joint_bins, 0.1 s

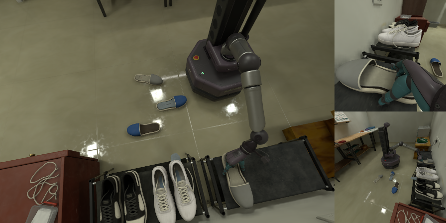R joints 24 60 19 53 110 -46 -51, 785 -293 385, 58 -5 -81, -8 -100 0, 64, tips 15 -7 125, 15 100 125, 7 43 71, -10 40 61, -22 39 56. Torso joints 79. Base. Camera 711 -609 1308, -36 7 -93, 27 96 -3

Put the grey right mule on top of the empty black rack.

129 125 130 127 130 126 124 169 128 128 128 128 128 128 128 128 128 129 128 130 128 128 129 128 128 128 128
